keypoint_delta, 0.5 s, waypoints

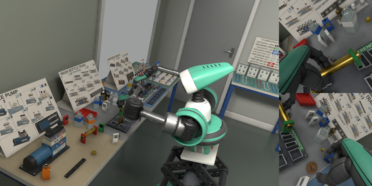R 106 746 1669, 0 100 0, -99 0 -15, 28, tips 15 17 125, 15 76 126, 6 44 74, -10 41 66, -21 39 60. L 20 796 1441, 5 100 3, 93 -3 -37, 18, tips 14 -30 124, 23 -63 125, 6 -64 125, -10 -43 56, -22 -42 51. Base. Camera 882, 7 42 91, 99 -17 0

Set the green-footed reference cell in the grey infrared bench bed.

R500500500496500499505500501t500500500m500500501r500500500l499500500 L501504498486500506514499495t502479493i499511497m500509496r500500500l500500500 B500500500
